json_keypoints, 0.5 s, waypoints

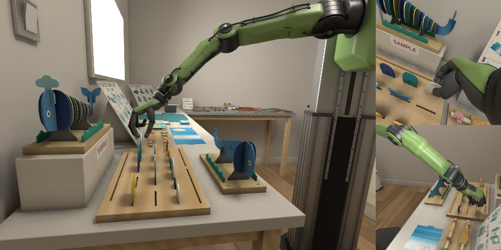R 252 -774 80, 25 6 -97, 38 -92 4, 14, tips 15 32 124, 24 61 125, 6 61 125, -10 40 66. Base. Camera 904 -457 250, -96 -22 -18, -23 97 3
{"arm": {"points": [221.3, -782.1, 195.7, 245.3, -758.7, 79.3, 258.3, -790.1, 80.6], "thumb": [14.7, 31.9, 124.1], "index": [23.9, 60.9, 125.0], "middle": [5.9, 60.9, 125.1], "ring": [-9.8, 40.3, 66.2]}, "base": [0.0, 0.0, 0.000]}

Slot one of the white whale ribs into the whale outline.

{"arm": {"points": [221.2, -782.3, 195.2, 247.6, -764.5, 79.0, 255.9, -784.6, 79.8], "thumb": [15.8, 41.0, 123.7], "index": [21.3, 56.5, 125.1], "middle": [4.1, 55.7, 125.2], "ring": [-9.8, 40.3, 66.3]}}
